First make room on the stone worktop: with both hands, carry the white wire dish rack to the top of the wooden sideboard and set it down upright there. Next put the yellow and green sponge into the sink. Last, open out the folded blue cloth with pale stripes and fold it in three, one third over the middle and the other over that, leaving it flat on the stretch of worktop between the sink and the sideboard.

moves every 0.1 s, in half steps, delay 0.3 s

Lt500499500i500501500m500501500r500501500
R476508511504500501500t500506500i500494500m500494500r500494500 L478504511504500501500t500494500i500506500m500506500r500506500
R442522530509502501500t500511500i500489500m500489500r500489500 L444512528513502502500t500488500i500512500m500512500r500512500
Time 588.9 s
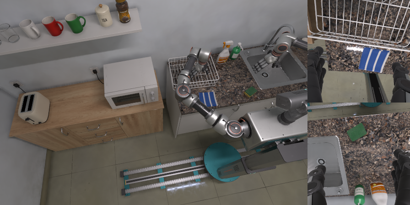C562 R700764460500600500401500483126t500425645i523574647m500574647r477574647e776719428 L576780461500600500599500517126t500576645i523426647m500426647r477426647e533737391

R419530542513502500500t500511500i500489500m500489500r500489500 L420518539518504503500t500489500i500511500m500511500r500511500
R411530544515502502500t500509499i500490499m500490499r500490499 L412520541520504502500t500490500i500511500m500511500r500511500
R412530541516502504500t500507499i500489499m500489499r500489499 L417518542520502502500t500493500i500511500m500511500r500511500
R417530542516502504500t500506500i500489500m500489500r500489500 L421514541520502502500t500494500i500511500m500511500r500511500
R419530542516502504500t500506500i500488500m500488500r500488500 L422514539520504502500t500494500i500511500m500511500r500511500
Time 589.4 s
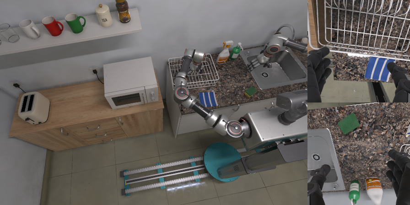C562 R684770468499600508401501484107t500436645i523561647m500561647r477561647e763719435 L561784469498599511599500515106t500563645i523440647m500440647r477440647e529739387

R415530543516504504500t500507500i500487500m500487500r500487500 L418516540520504504500t500493500i500511500m500511500r500511500
R413530543516504504500t500508500i500488500m500488500r500488500 L417518542520502504500t500492499i500511500m500511500r500511500
R413532543515502502500t500509500i500490500m500490500r500490500 L417518542521502502500t500491499i500511500m500511500r500511500
R415532543515502502500t500510499i500495500m500495500r500495500 L419516542521504502500t500490500i500505500m500505500r500505500
R415532543516502504500t500511499i500496500m500496500r500496500 L418518540520502504500t500490500i500504500m500504500r500504500
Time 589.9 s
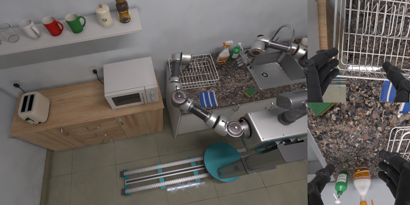C562 R659779481498597523401501488077t500446645i523541647m500541647r477541647e741722441 L536789482497595530599500511077t500553645i523458647m500458647r477458647e526743383

R417530544516502504500t500511500i500498500m500498500r500498500 L440512531516502504500t500490500
R415530545516502504500t500499500i500499500m500499500r500499500 L475504514t500501500i500501500m500501500r500501500
R415530543516502504500t500506500i500495500m500495500r500495500 Lt500495499i500505499m500505499r500505499
R417530542516502504500t500503500i500499500m500499500r500499500 Lt500497500i500501500m500501500r500501500
R438522531513500502500t500505500 Lt500496500
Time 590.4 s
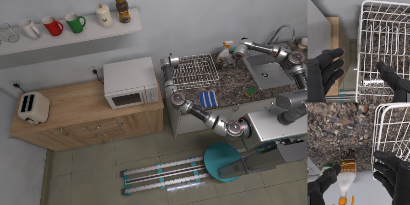C562 R637787493497594534401501490061t500457645i523536647m500536647r477536647e716727442 L522792490497591542600500509062t500543645i523463647m500463647r477463647e525747382

R472510513t500504500i500500499m500500499r500500499 Lt500497500i500501500m500501500r500501500
Ri500501500m500501500r500501500 Lt500491499i500504499m500504499r500504499
R502498501502500501500 Lt500498500i500501500m500501500r500501500
Rt500501500 Li500498500m500498500r500498500
Ri500499500m500499500r500499500 L500502500t500499500i500500501m500500501r500500501
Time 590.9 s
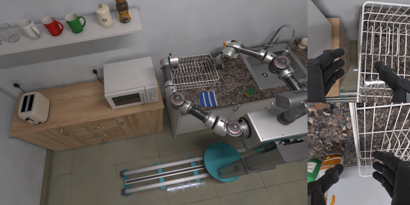C562 R624792499496591541400500490055t500462645i523535646m500535646r477535646e701732439 L521792489496591542600500509055t500538645i523466646m500466646r477466646e525747382

R497522509496500499500t500506500i500494500m500494500r500494500 L499524511496500499500t500493500i500506500m500506500r500506500
R496556522487500500500t500512500i500488500m500488500r500488500 L501556525487500500500t500488500i500512500m500512500r500512500
R500570527485500500500t500512500 L502570529487500500500t500496499i500502499m500502499r500502499
R501562523491500499500t500505499i500498500m500498500r500498500 L501560523491500499500t500488497i500506499m500506499r500506499
R500548513t500512497i500494499m500494499r500494499 L500546513t500496500i500504500m500504500r500504500
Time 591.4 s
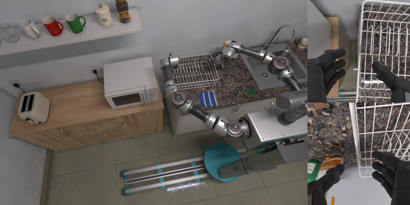C562 R624797501496592538400500490046t500467645i523530647m500530647r477530647e698737439 L522797491497592538600500509043t500532645i523471647m500471647r477471647e529749387

R499536502t500502500i500499500m500499500r500499500 L499536504t500495499i500503500m500503500r500503500
R500524500t500508498i500495499m500495499r500495499 L499526498t500488497i500507499m500507499r500507499
Rt500498501i500501500m500501500r500501500 Lt500500501i500501500m500501500r500501500
Ri500500501m500500501r500500501 Lt500494499i500504499m500504499r500504499
Rt500498502i500501501m500501501r500501501 L501500502t500504502i500499501m500499501r500499501
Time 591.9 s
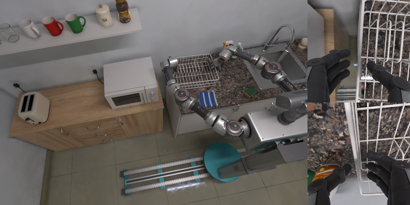C562 R624810504497594534400500490028t500477644i523523646m500523646r477523646e694746437 L522810495497594534600500509028t500522643i523477646m500477646r477477646e534754393

Rt500503500i500496500m500496500r500496500 Lt500498502i500503501m500503501r500503501
Rt500504500i500494500m500494500r500494500 Li500503501m500503501r500503501
Rt500505500 Lt500497501i500505500m500505500r500505500
Rt500505500i500495500m500495500r500495500 Lt500495500i500505500m500505500r500505500
Rt500504500i500495500m500495500r500495500 Lt500494500i500505500m500505500r500505500
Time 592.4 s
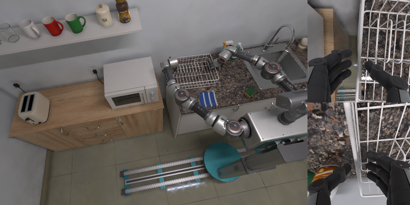C562 R624810505497594534400500490025t500478645i523520647m500520647r477520647e694746438 L522810495497594534600500509022t500520645i523480647m500480647r477480647e534754393

Rt500505500i500495500m500495500r500495500 Lt500494500i500505500m500505500r500505500
Rt500505500i500495500m500495500r500495500 Lt500495500i500505500m500505500r500505500
Ri500494500m500494500r500494500 Lt500494500i500505500m500505500r500505500
Rt500505500i500494500m500494500r500494500 Lt500494500i500505500m500505500r500505500
Rt500505500i500494500m500494500r500494500 Lt500499500i500505500m500505500r500505500
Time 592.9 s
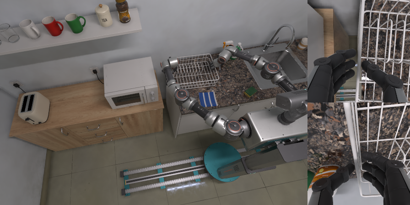C562 R624810505497594534400500490011t500484645i523513647m500513647r477513647e694746438 L522810495497594534600500509008t500513645i523487647m500487647r477487647e534754393

Rt500499500i500494500m500494500r500494500 Li500501500m500506500r500506500
Rt500505497i500497498m500498498r500498498 Lt500493497i500504498m500503498r500503498
Rt500514493i500494496m500494496r500495496 Lt500484492i500507496m500506496r500506496
Rt500523488i500491495m500491495r500492495 Lt500476487i500511495m500510495r500509495
Rr500491496 Lt500476487i500511495m500511495r500510495
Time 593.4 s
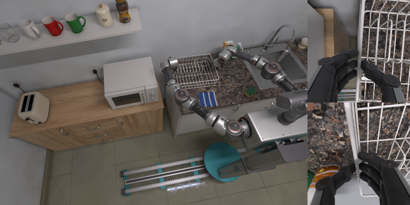C562 R624810505497594534400500490002t500487645i523507647m500506646r477506646e694746438 L522810495497594534600500509001t500511646i523491647m500492647r477492647e533754392

Ri500490495m500490496 Li500512495r500511495
Lm500512495
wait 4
L498498499
hold
hold
hold
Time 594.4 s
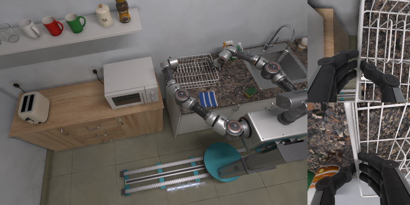C562 R625810505497594534400500490000t500489644i523507646m500506646r477506646e694746438 L522810495497594534600500509000t500509645i523491646m500492646r477492646e534754393

hold
R501472491 L501470491
R503442482 L503442482
R507424475 L507424475
R507418469500500500500 L509414468
R508414464 L508410466
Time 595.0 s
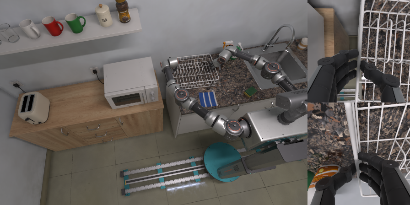C562 R624807504497594534400500490000t500489644i523507646m500506646r477506646e696742438 L522807494497594534600500509000t500509645i523491647m500492646r477492646e531751390

R507412462 L508412464
R507412462 L509412462500500500500
R507410460 L509410462
R507408460e515442489 L509408460e488458474
R509410460e512442486 L509408460
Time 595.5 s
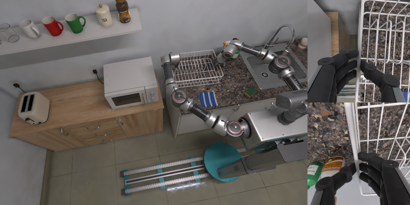C562 R626784495497594534400500490000t500489644i523507646m500506646r477506646e704727439 L524784486497594534600500509000t500509645i523491647m500492647r477492646e525742382

R509410460 L509408462
R508416464 L510416464
R504450478 L506448477
R502482493 L502480493
hold
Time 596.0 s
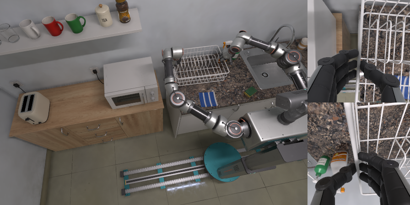C562 R628760485497594534400500490000t500489644i523507646m500506646r477506646e708713435 L525760475497594534600500509000t500508645i523491647m500492647r477492646e522732376

hold
R499498498
hold
L504494493
L506494494
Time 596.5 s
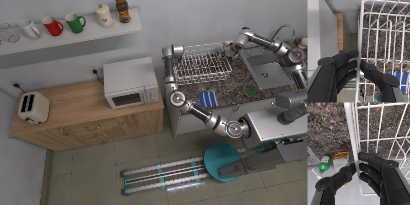C562 R628757484497594534400500491000t500489644i523507646m500506646r477506646e707712435 L526757474497594534600500509000t500508645i523491647m500492647r477492646e523731376

Lt500479488i500513494m500513494
hold
hold
hold
hold
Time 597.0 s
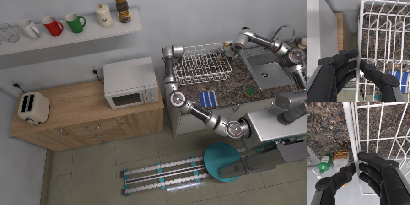C562 R628756483497594534400500491000t500489644i523507646m500506646r477506646e707712435 L526756473497594534600500509000t500508645i523491647m500491647r477492646e522731376

B500503500
B500508501
L501496498 B500512501
B500517501
B500522502
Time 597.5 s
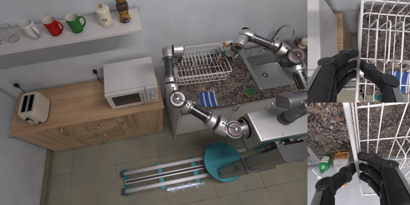C562 R628756483497594534400500491000t500489644i523507646m500506646r477506646e706712435 L526756473496594534600500509000t500508645i523491647m500491647r477492646e521731375

B500526502
B500529502
Ri500491496m500489495 B500534503
B500538503
B500542503
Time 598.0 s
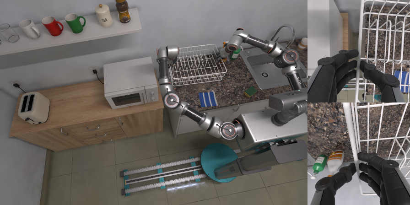C562 R615756481497594534401500490000t500489644i523507646m500506646r477506646e693712433 L513756470496594534599500510000t500508645i523491647m500491647r477492646e508731372

B501545504
Lt500479489i500514493 B501549505
B500552504
B501555504
B502558505
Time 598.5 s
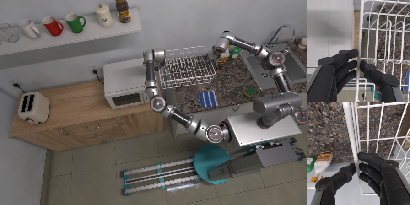C562 R590756476496594534401500489000t500489644i523507646m500506646r477506646e667712429 L488756464496594534599500511000t500508645i523491647m500491647r477492646e483731365

B502561505
B502564505
B502566505
B502567506
B503569506
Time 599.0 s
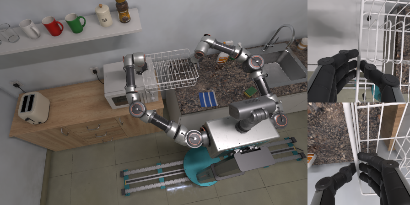C562 R555756470495594534401500487000t500489644i523507646m500506646r477506646e632712424 L454756456495594534599500513000t500508645i523491647m500491647r477492646e450731357

B504570506
B503571506
B503572506
B505573506
B505573506
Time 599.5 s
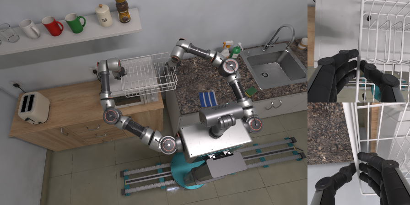C562 R514756462495594534401500485000t500489644i523507646m500506646r477506646e591712418 L412756446495594534599500516000t500508645i523491647m500491647r477492646e411731347

B505572506
B506572506
B506571506
B505570505
B506569505
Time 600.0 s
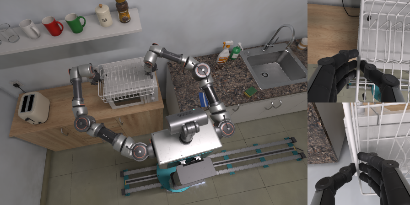C562 R469756454494594534402500482000t500489644i523507646m500506646r477506646e548712412 L368756435494594534598500518000t500508645i523491647m500491647r477492646e369731336

B507568506
Lr500510496 B506566506
B506563505
B507561505
B507559505
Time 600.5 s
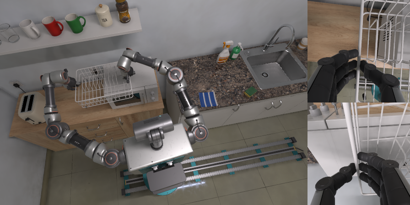C562 R428756446493594533402500480000t500489644i523507646m500506646r477506646e508712406 L327756424493594533598500520000t500508645i523491647m500491647r477492646e330731326

B506556505
B506553504
B506549504
B506546504
B505543504
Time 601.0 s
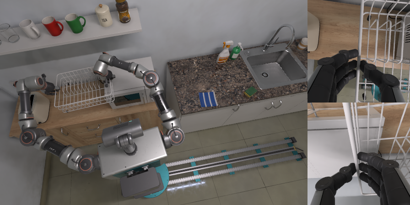C562 R392756439493594533402500478000t500489644i523507646m500506646r477506646e474712400 L292756416493594533598500522000t500508645i523491647m500491647r477492646e298731318

B505539503
B505535503
B504531502
B504526502
B503518502
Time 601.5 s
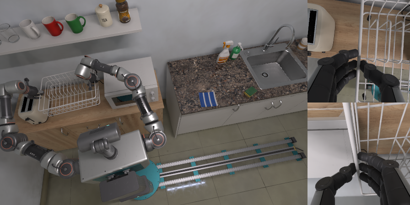C562 R365756433492594533403500477000t500489644i523507646m500506646r477506646e449712397 L266756409492594533597500523000t500508645i523491647m500491647r477492646e274731311

hold
B500500501
hold
hold
hold
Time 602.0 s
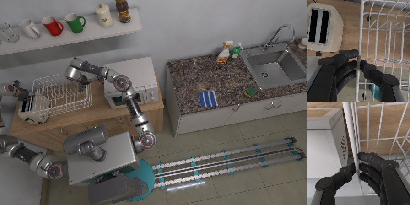C562 R354757431492594533403500476000t500489644i523507646m500506646r477506646e440712395 L254757406492594533597500524000t500508645i523491647m500491647r477492646e266731309

hold
Ri500492497m500488494
hold
hold
R497536509500502500500 L498534520500502500500
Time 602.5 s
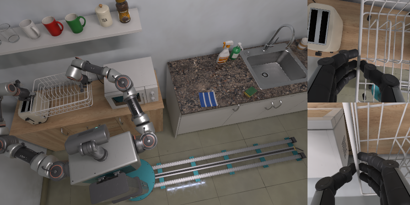C562 R354756432492594533403500476000t500489644i523507646m500506646r477506646e440712395 L255756406492594533597500524000t500508645i523491647m500491647r477492646e266731309

R486578523500504500500 L486578538500504500500
R476598532500504500500 L477598549502504499500
R476598532500504500500 L477598549502506499500
R481594527502504499500 L482592545
R486590521502506501500 L488588541502504501500t500480489i500515493m500514493
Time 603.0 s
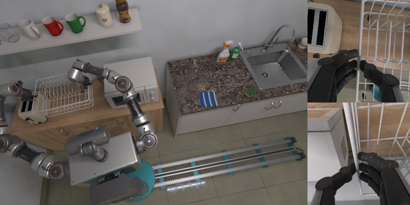C562 R353767435493594533402500478000t500489644i523507646m500506646r477506646e437720397 L253767411492594533597500523000t500508645i523491647m500491647r477492646e267737314

R487590521 L486588538502506501500
R486594521501504502500 L488594535
R486600517 L488600529501504502500
R491600511 L491602519
R497600503 L499600509
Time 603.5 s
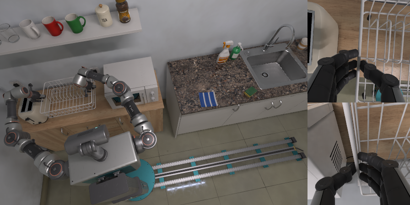C562 R349794443494594533402500482000t500489644i523507646m500506646r477506646e430736397 L248794424494594533598499518000t500508645i523491647m500492646r477492646e273748325

R499598498 L504598501
R501582496 L504582499
R499564496 L502564499
R499542498 L504544499
R501526496 L504528499
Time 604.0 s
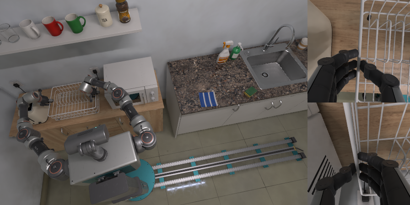C562 R347825445494594533401500483000t500489644i523507646m500506646r477506646e426752395 L246825428494594533599500517000t500508645i523491647m500491646r477492646e277761330

R501518496 L504518499
R501518498 L504518499
R500514500 L504512501
hold
hold
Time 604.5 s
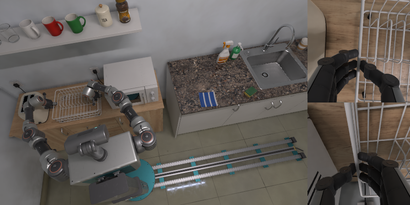C562 R347833445494594534401500483000t500489644i523507646m500506646r477506646e424757394 L246833427494594534599500517000t500508645i523491646m500491646r477492646e279766331

R500506500 L503504503
R501502502t500516492i500493497m500491496r500494498 L503500503t500485493i500511495m500511495r500508497
R499500502t500505498i500498499m500497499r500498499 L503498503t500495498i500504499m500504499r500503499
Rt500499500i500501500m500501500r500501500 Lt500501500i500499500m500499500r500499500
Rt500499500m500501500r500501500 Lt500501500i500499500m500499500r500499500
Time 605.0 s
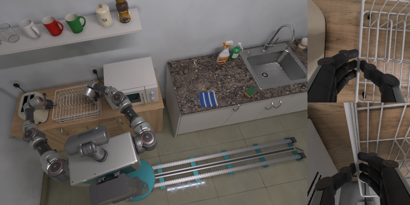C562 R347833445494594534401500483000t500489644i523507646m500506646r477506646e424757394 L246833427494594534599500517000t500508645i523491646m500491646r477492646e279766331

Rt500499500i500502500m500502500r500502500 Lt500502499i500499499m500498499r500498499
Rt500498500i500503500m500502500r500503500 Lt500502499i500498499m500498499r500498499
Rt500495500i500508500m500507500r500508500 Lt500506499i500495499m500495499r500495499
Rt500487500i500513501m500513501r500513501 Lt500512500i500489500m500489500r500489500
Rt500486500i500515500m500516500r500515500 Lt500516500i500485500m500486500r500486500
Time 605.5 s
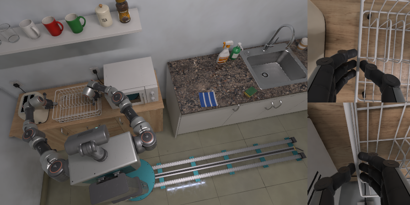C562 R347833445494594534401500483004t500486645i523508646m500508646r477508646e424757394 L246833428494594534599500517005t500510645i523488647m500488647r477489647e279765331

Rt500490500i500511500m500512500r500512500 Li500490500m500490500
Rm500507500r500507500 Lt500508500
Li500499500
R501494498 L499494498
R502462493 L502462493
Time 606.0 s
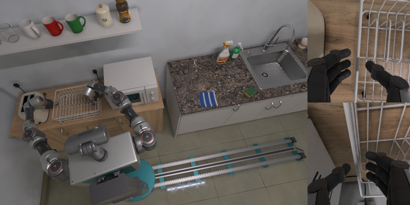C562 R347833445494594534401500483033t500473645i523524646m500524646r477524646e424757394 L246833428494594534599500517033t500525645i523474646m500475646r477475646e279765331

R502432487t500497500i500504500m500504500r500504500 L506432486t500504500i500497500m500496500r500497500
R509430474498498499500t500491500i500509500m500509500r500509500 L518430471498502499500t500505500i500495500m500495500r500495500
R513444460493494498500t500486500i500514500m500514500r500514500 L533444458493504498500
R514462452491492497500t500483500i500517500m500517500r500517500 L546464446489504499500
R516476443488490495500t500485500i500515500m500515500r500515500 L557478439487506500500
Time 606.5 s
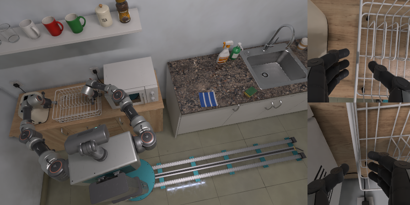C562 R347823443494594534402500483039t500471645i523528646m500527646r477528646e428749397 L247823426494594534599500516039t500529645i523473646m500472646r477472646e274760325

R519482438488488493500 L562480437489508497500
R521480437488488495500 L564482435486508496500
R519480438488488495500 L563480433487506498500
R519482438486488496500 L564480435487506498500e484478463
R519482438486488496500e519484507 L564482435486508496500
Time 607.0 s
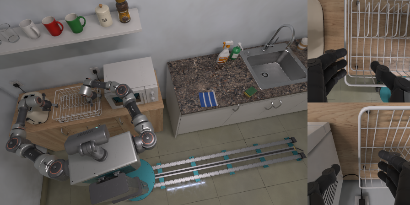C562 R352814428494597525404501473077t500452645i523547647m500547647r477547646e436742401 L262814409496597525599501511046t500532645i523469646m500469646r477469646e265754310

R519480440488488495500 L564482435486508496500
R519480438488488493500 L562480435487508498500
R518482436486488494500 L562480435485508498500
R517482438488488495500 L564480435485506498500
R517482440488488495500 L564482435487506498500
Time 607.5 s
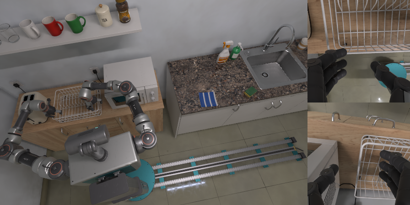C562 R357809410496599514407501462079t500451645i523548647m500548647r477548646e442738403 L279809391498599515600501505046t500532645i523469646m500469646r477469646e262749300

R519480438488488495500 L564482435486506496500
R518482442488490495500 L559482440487506498500
R510490465493494496500 L535488464491504499500
L511498488
R498500501498500501500
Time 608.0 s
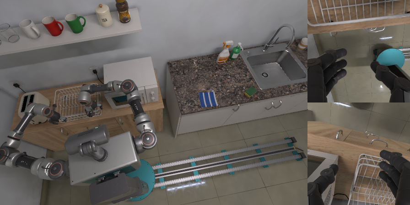C562 R362803392499600503413500451079t500451645i523548647m500548647r477548646e444736404 L296803372499600503600501498046t500532645i523469646m500469646r477469646e260748295

hold
hold
L502498499
L501500502
hold
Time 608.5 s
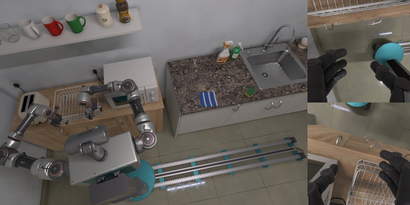C562 R363802390500600500413500450079t500451645i523548647m500548647r477548646e444736404 L299802369500600500600500497046t500532645i523469646m500469646r477469646e260748295

hold
L501500502
hold
hold
B500499500
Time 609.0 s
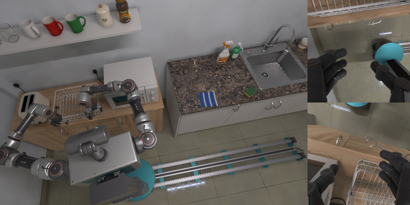C562 R363802390500600500413500450079t500451645i523548647m500548647r477548646e444736404 L299802369500600500600500497046t500532645i523469646m500469646r477469646e260748295

B499495500
B498490499
B498486499
B497481499
B497476498
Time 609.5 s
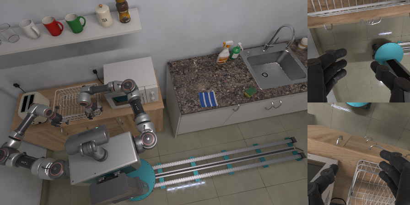C562 R364802390500600500413500450079t500451645i523548647m500548647r477548646e447736404 L301803370500600500600500497046t500532645i523469646m500469646r477469646e263748296

B496472497
B495468497
B495463497
B494459497
B494455497
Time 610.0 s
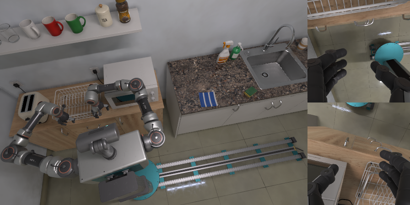C562 R379802393500600500413500451079t500451645i523548647m500548647r477548646e462736406 L316802373500600500600500496046t500532645i523469646m500469646r477469646e277748300

B494452496
B494448496
B493445496
B492442496
B493439495
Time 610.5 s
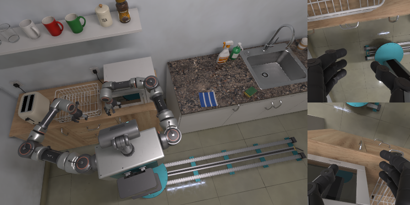C562 R407802398500600500412500452079t500451645i523548647m500548647r477548646e489736410 L343802379500600500600500495046t500532645i523469646m500469646r477469646e303748307

B493436495
B492434495
B493433494
B493431494
B493429495
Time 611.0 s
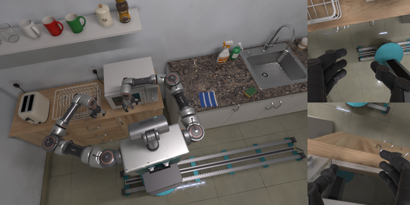C562 R443802405500600500411500454079t500451645i523548647m500548647r477548646e526736416 L379802387500600500600500493046t500532645i523469646m500469646r477469646e337748315

B494428495
B493428494
B493428494
B494428494
B495428494
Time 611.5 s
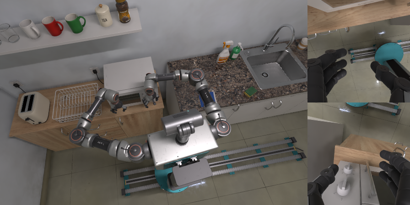C562 R485802413499600500410500456079t500451645i523548647m500548647r477548646e568736422 L421802397500600500600500491046t500532645i523469646m500469646r477469646e377748326

B495429494
B495430495
B496431495
B496433495
B496435495
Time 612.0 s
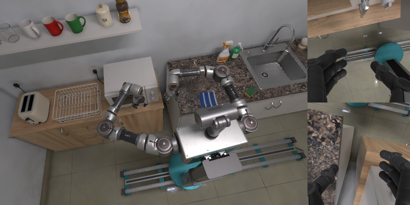C562 R528802421499600500409500458079t500451645i523548647m500548647r477548646e610736428 L463802407500600500599500489046t500532645i523469646m500469646r477469646e418748336

B497437495
B498439495
B497442495
B497445496
B499449496
